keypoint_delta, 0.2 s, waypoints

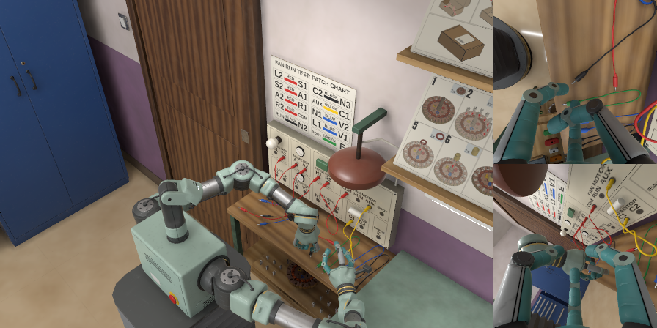R 224 1335 1142, -7 -14 99, -1 99 14, 40, tips 0 -27 146, 24 14 146, -25 14 146. L 142 1471 1284, 7 97 25, 35 -26 90, 29, tips 0 -28 102, 17 -10 147, -17 -9 146. Base. Camera 1551, -4 63 78, 100 7 0

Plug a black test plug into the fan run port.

R503500495499506501499497500t500501500i500500500m500500500 L506525502498501497507500504t500500499i501500499m499500499 B500500500
